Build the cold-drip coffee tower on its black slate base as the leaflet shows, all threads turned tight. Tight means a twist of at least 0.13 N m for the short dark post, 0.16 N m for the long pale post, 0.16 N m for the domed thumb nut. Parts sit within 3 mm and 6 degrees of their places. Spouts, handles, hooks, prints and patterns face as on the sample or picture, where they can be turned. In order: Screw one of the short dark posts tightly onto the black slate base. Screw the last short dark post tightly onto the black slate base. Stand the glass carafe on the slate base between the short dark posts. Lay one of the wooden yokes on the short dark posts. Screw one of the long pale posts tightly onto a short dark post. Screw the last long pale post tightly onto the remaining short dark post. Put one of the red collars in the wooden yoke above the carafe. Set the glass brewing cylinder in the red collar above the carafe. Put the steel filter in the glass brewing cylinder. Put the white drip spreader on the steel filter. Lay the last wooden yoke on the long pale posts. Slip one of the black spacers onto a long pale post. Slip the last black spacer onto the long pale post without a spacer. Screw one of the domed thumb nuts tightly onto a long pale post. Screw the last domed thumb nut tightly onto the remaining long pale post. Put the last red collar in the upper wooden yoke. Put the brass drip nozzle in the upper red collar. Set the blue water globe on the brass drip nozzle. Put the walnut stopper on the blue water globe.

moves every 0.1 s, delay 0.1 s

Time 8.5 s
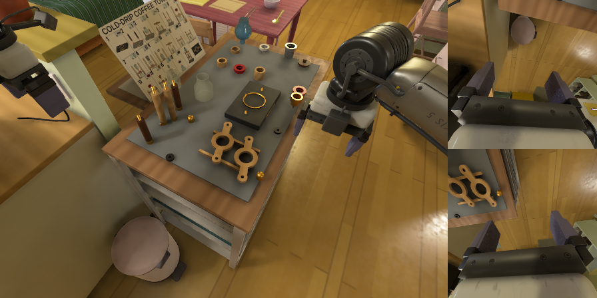C555 R549590320500600500587500451094e591556251 L411573330500600500587500451094e354537273 E529554

hold
R500499500 L500499500
R500495500e500495500 L500495500e500495500
R500490500e500490500 L500490500e500490500
R500485500e500485500 L500485500e500485500
R500482500e500482500 L500482500e500482500
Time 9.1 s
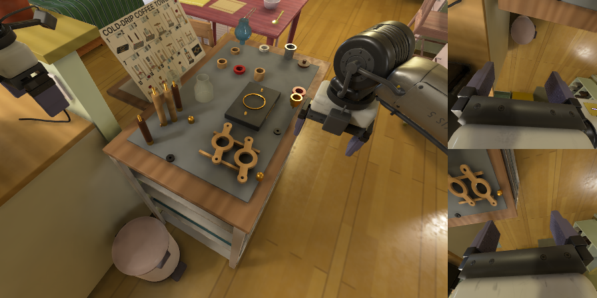C555 R550589321500600500587500451094e591555251 L411572330500600500587500451094e354536273 E529554

R500477500e499478500 L500477500e500478500
R500473500e499476500 L500473500e501476500
R500475500e499477500 L500476500e501477500
R500479500e500479500 L500480500e500480500
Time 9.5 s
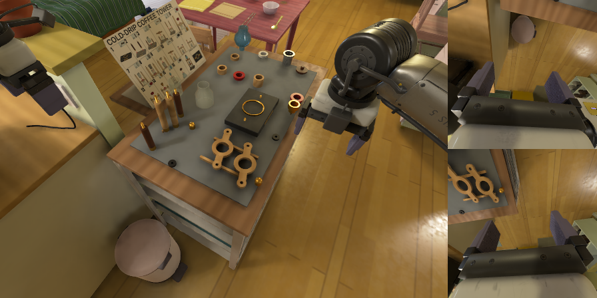C554 R551587320500600500587500451094e593554251 L413571330500600500587500451094e356535272 E529554

R500481500e500480500 L500480500e500480500
R500481500e500481500 L500480500e500480500
R500480500e500480500 L500480500e500480500
R500481500e500480500 L500481500e500481500
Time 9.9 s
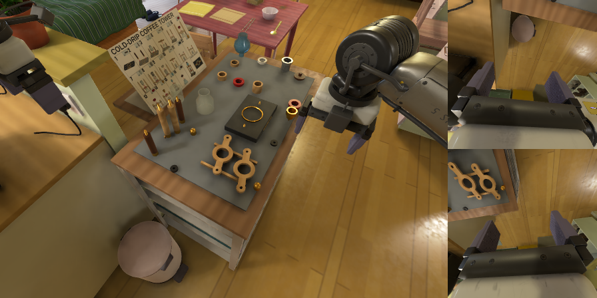C554 R553585321500600500588500452094e595552252 L415568330500600500588500452094e358533272 E529554

R500481500e500481500 L500481500e500481500
R500482500e500482500 L500482500e500481500
R500481500e500481500 L500481500e500481500
R500482500e500481500 L500481500e500481501
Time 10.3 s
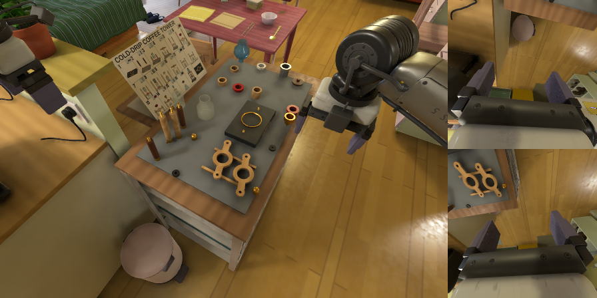C555 R549585318500600500587500451094e590552248 L411568328500600500587500451094e354533271 E529554

R500480500e500480500 L500480500e500480501
R500478500e500479500 L500479500e500479500
R500479500e500479500 L500480500e500479500
R500480500e500479500 L500480500e500479500
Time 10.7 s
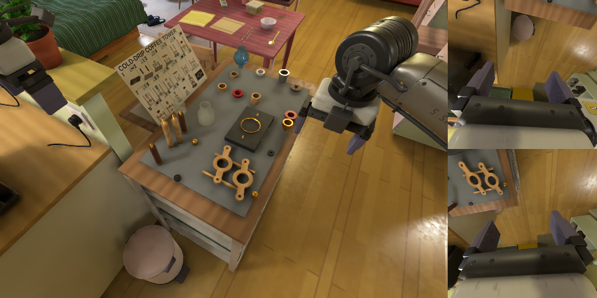C554 R548587320500600500587500452094e590554252 L410570330500600500588500452094e353535272 E529554

R500481500e500480500 L500480500e500479500
R500479500e500479500 L500479500e500479500
R500478500e500479500 L500478500e500479500
R500479500e500479500 L500479500e500480501
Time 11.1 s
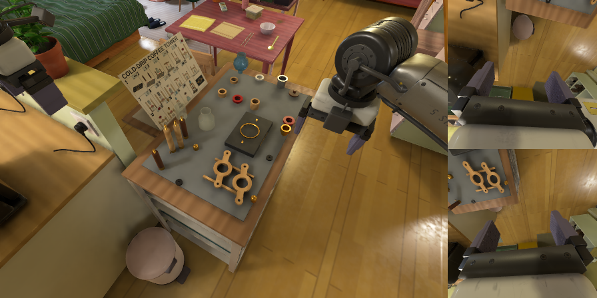C555 R551587320500600500587500451094e593554251 L413570330500600500587500451094e356534272 E529554

R500480500e500479500 L500479500e500479500
R500479500e500479500 L500479500e500479500
R500480500e500480500 L500481501e500480500
R500485500e501483500 L500485500e499482501
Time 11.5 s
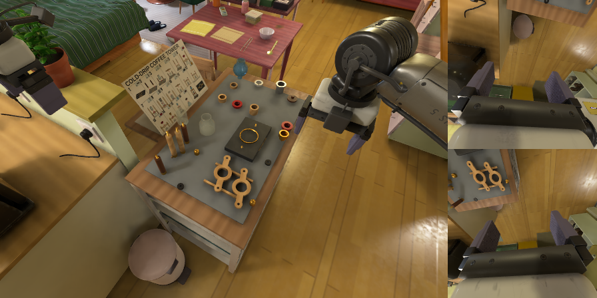C554 R553587317500600500587500450094e594554248 L415570329500600500587500451094e357535271 E529554

R500491500e501487500 L500490500e499487500
R500495500 Le500493500
hold
hold
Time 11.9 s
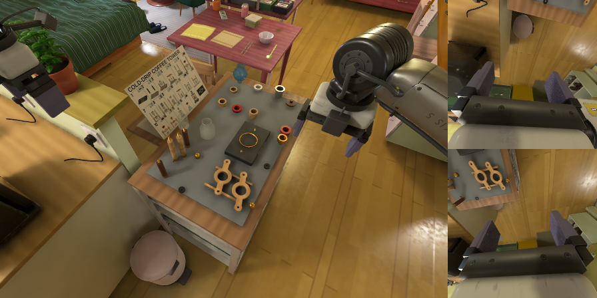C554 R552591318500600500587500451094e593556249 L413574329500600500587500451094e356537271 E529554

hold
hold
R499506500500501500460 L500499500
R499515500500502500460
R499528500500504500460
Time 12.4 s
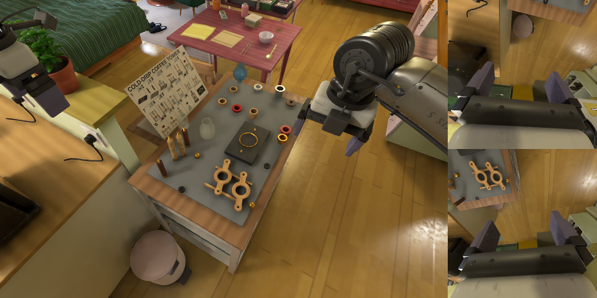C554 R551591318500600500587500450094e593557249 L413574329500600500587500451094e356537271 E529554

R499538500500506500500
R498550500500507500460
R498557500500508500463
R498562500500509500500
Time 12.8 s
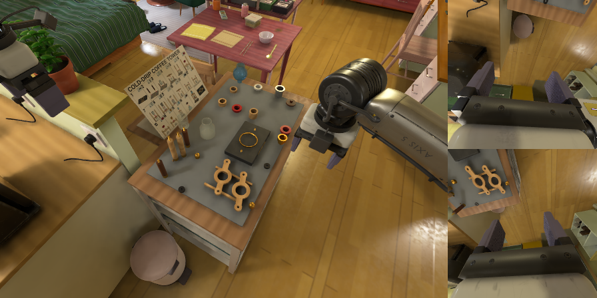C554 R551607318500600500583500444068e594565249 L413574329500600500587500451094e356537271 E529554

R498563501500509500500
R497563501500509500500
R497562500500509500500
R497562500501509500500
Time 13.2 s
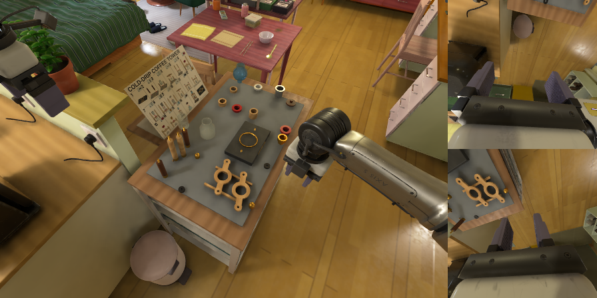C554 R550634319500600500574500433040e593580250 L413574329500600500587500451094e356537271 E529554

R498560501501509500500
R498553500500508500500
R498543500500506500500
R499531500501504500500
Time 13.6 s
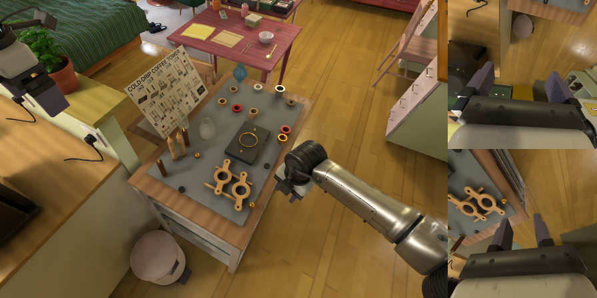C554 R549659319500600500565500424040e589594250 L413574329500600500587500451094e356537271 E529554

R499520500501503500500
R500508501500502500500
R500502501
hold
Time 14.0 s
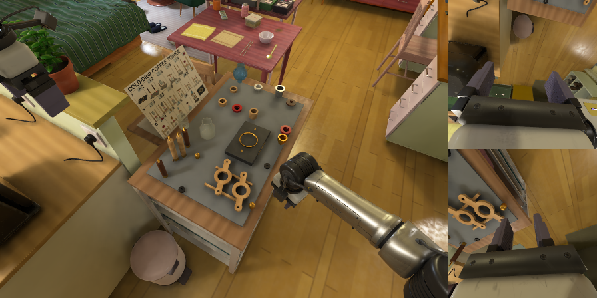C554 R548669319500600500561500421040e586599250 L413574329500600500587500451094e356537271 E529554

hold
hold
B503500505
B508500513
B514500523
